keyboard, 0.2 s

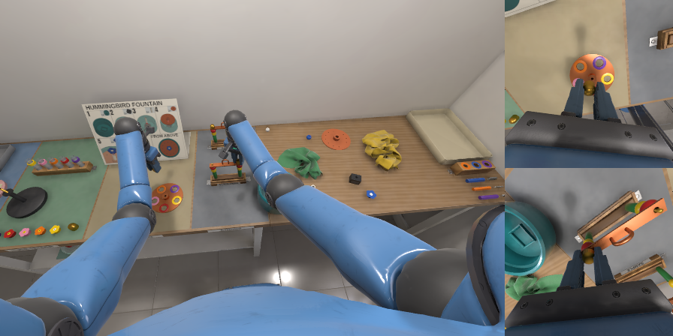R -58 730 537, 0 100 0, -94 0 35, 21. L -401 717 489, 0 100 0, 94 0 -33, 21. Base. Camera 891, 0 83 56, 100 0 0

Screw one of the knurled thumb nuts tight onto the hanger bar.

R> e23 x21 L> x20
